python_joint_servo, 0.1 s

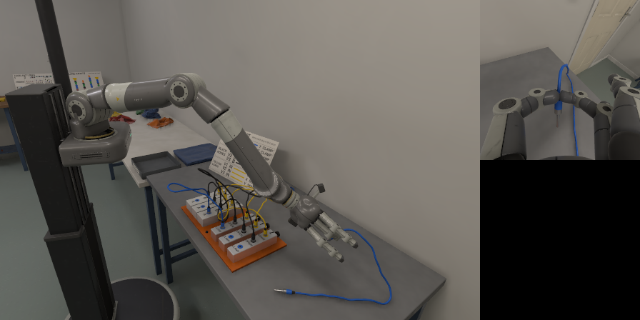R joints 30 72 -5 68 -10 -22 101, 828 -468 1048, 75 -40 -52, -37 -91 17, 0, tips 0 -13 158, 30 96 176, 0 8 161, -30 95 176. Torso joints 997. Base. Camera 325 -1071 1619, 24 88 -41, 97 -26 3
arm.servo_j([0.515, 1.252, -0.088, 1.188, -0.174, -0.387, 1.771])
arm.gripper.move(0.000)
arm.move_thumb(0.000, -0.013, 0.158)
arm.move_index(0.030, 0.096, 0.176)
arm.move_middle(0.000, 0.008, 0.161)
arm.move_ring(-0.030, 0.095, 0.176)
torso.move(0.997)
base.move(0.000, 0.000, 0.000)

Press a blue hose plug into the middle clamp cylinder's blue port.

arm.servo_j([0.652, 1.265, 0.033, 1.269, -0.366, -0.729, 1.860])
arm.move_thumb(0.000, 0.003, 0.147)
arm.move_index(0.030, 0.097, 0.176)
arm.move_middle(0.000, -0.017, 0.142)
